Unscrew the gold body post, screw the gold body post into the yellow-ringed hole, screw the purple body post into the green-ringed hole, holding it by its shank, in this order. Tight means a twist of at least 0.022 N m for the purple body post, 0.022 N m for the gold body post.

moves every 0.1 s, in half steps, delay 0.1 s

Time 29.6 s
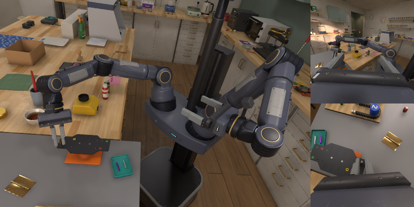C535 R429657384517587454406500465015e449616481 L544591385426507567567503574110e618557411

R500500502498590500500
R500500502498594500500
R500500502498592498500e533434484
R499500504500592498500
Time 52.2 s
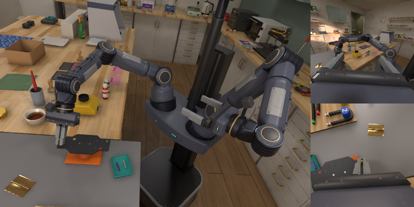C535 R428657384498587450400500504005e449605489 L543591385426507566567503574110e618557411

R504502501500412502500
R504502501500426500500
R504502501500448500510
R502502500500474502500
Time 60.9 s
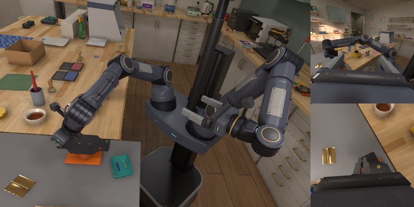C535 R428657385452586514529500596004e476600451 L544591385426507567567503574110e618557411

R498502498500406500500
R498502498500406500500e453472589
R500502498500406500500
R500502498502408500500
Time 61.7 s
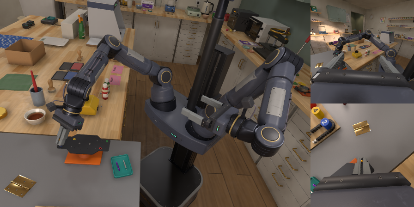C535 R428657384474587458415500553005e456593485 L544591385426507566567503574110e618557411

R504502499500408502500e464576506
R504502499498408502500
R504502499498406500500
R504502499500410500500
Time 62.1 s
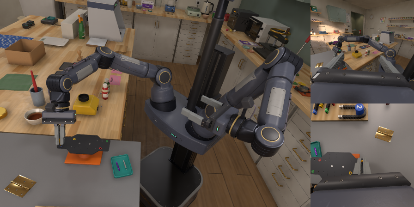C535 R429657384512587452403500477005e449608487 L543591385426507566567503574110e618557411

R504502501500426502500
R504502501498448502510
R502502500498470500500
R502502500
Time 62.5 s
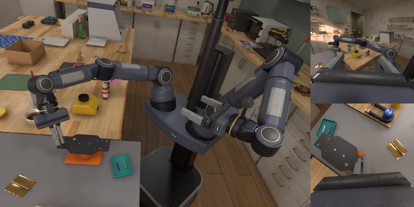C535 R429657384533587463426500433005e452616472 L543591385426507566567503574110e618557411

hold
hold
hold
R500500500500520500500
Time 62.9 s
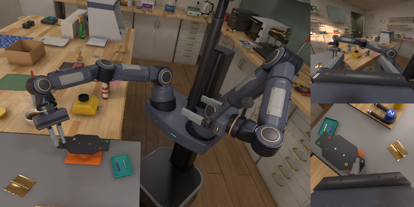C535 R429657384534587463427500432015e454617469 L544591385426507566567503574110e618557411

R500500500500542500500
R500500502500566500500e471474582
R500500502500584500500
R498500502500592500500
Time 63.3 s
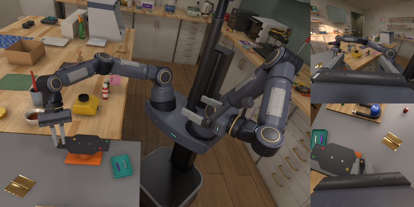C535 R429657384522587455410500456015e449614481 L544591385426507567567503574110e618557411

R500500502500596500500e514432533
R500500502498592500500
R500500502498592500500
R500500502500592498500
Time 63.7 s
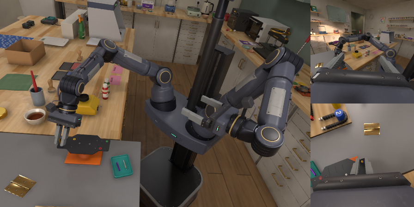C535 R428657384483587453405499532015e452599489 L544591385426507567567503574110e618557411

R500500502500594498500e549456442
R497500504500594500500
R497500506498594500500
R499500504498594500500e541510420
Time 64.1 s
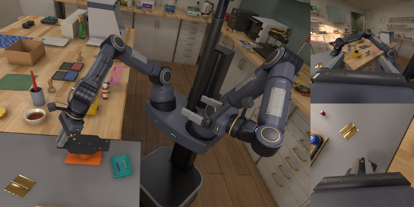C535 R428657384458587475448500586015e462589477 L544591385426507567567503574110e618557411

R501502504500594500500
R501502504502594500500
R503500505500592500500
R503502505500572500500
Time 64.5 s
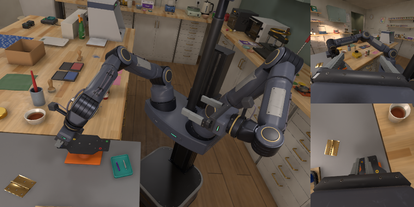C535 R427657385451587508517500599015e472594458 L544591385426507566567503574110e618557411

R503502505500552500485
R502502502500528502500
hold
hold
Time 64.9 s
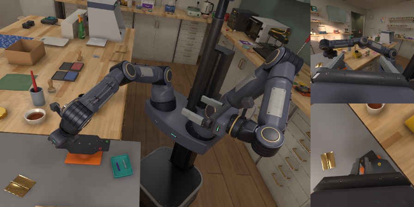C535 R428657385456587523547500588015e479605446 L544591384426507566567503574110e618557411

hold
R500500502500500500500
R500500502500496500500
R500500500500480500500
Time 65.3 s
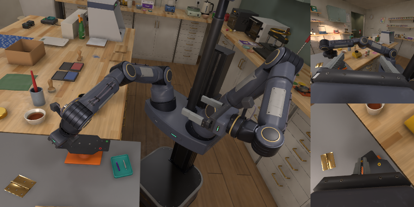C535 R428657385456586524548500588004e479605445 L544591385426507566567503574110e618557411

R500500500500460500500e469458547
R498500500500436500500
R498500498498416500500
R500500498500406500500
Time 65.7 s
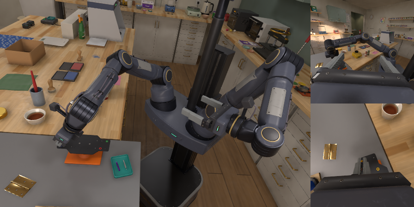C535 R428657385451586511521500598005e473597455 L544591385426507567567503574110e618557411

R500502498500406500500
R502502498502408498500e456488583
R502502498500408498500
R502502498500406500500
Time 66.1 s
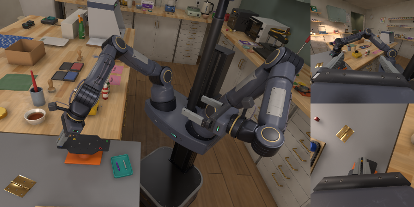C535 R428657385456587476453500588005e464589474 L544591385426507566567503574110e618557411

R502502498502408502500e451540558
R504502499502410500500
R504502499500408500500
R504500499500408502500
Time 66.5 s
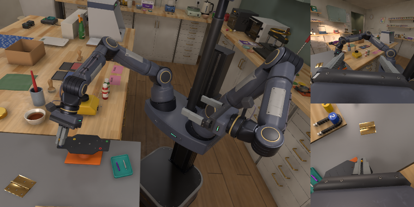C535 R428657384486587452404500529005e454596487 L544591385426507566567503574110e618557411

R504500499500406502500
R504500499500406500500e492572454
R504500501498410502500
R504502501498426502500
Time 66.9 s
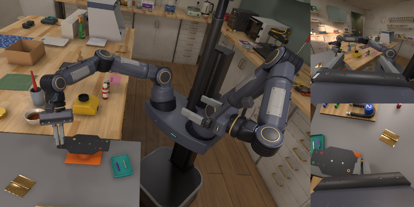C535 R429657384520587455408501460005e449611484 L543591385426507566567503574110e618557411

R504502501500446502510
R504502501500472502500
hold
R502502500
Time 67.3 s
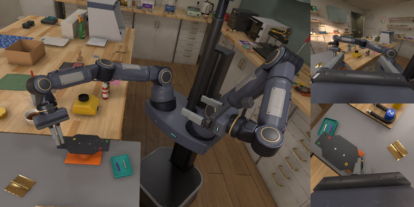C535 R429657384534587463426500432005e453617470 L543591385426507566567503574110e618557411

hold
hold
hold
hold
R500500500500520500500
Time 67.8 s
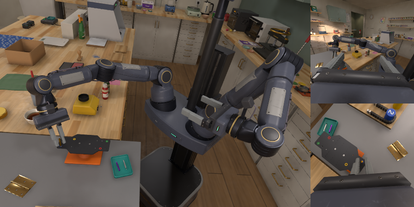C535 R429657384534587463426500432015e453617470 L544591385426507566567503574110e618557411

R500500500500542500500
R497500504500566500500e473474582
R498500502500584500500
R500498502498592500500
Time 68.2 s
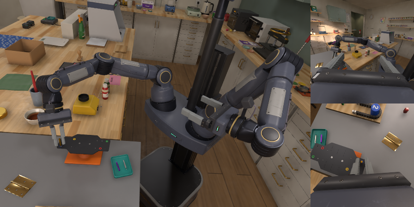C535 R429657384517587454407500464015e449613481 L543591385426507567567503574110e618557411

R500500502498592500500
R498500502500594498500e530428503
R500500502500596498500
R500500502498594500500
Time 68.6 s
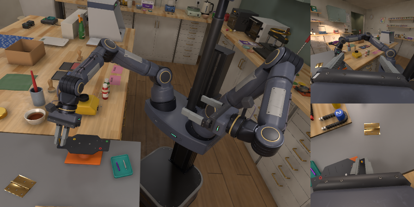C535 R428657384484587453405500533015e452599488 L544591385426507567567503574110e618557411

R499500504498594500500e549456446
R497500504500594500500
R499500504500596500500
R501500504500596500500
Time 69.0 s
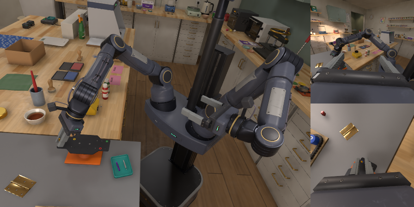C535 R427657384457587474448500586015e463589477 L544591385426507567567503574110e618557411

R499500506500596500500e540530414
R501502504500594500500
R501502504500590500500
R504502503500574500500
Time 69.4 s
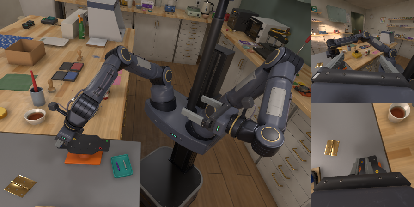C535 R427657385450587504509500600015e472594458 L544591385426507566567503574110e618557411

R503502505500554500485
R501502504500528502500
R500500502500508502500
R500500502
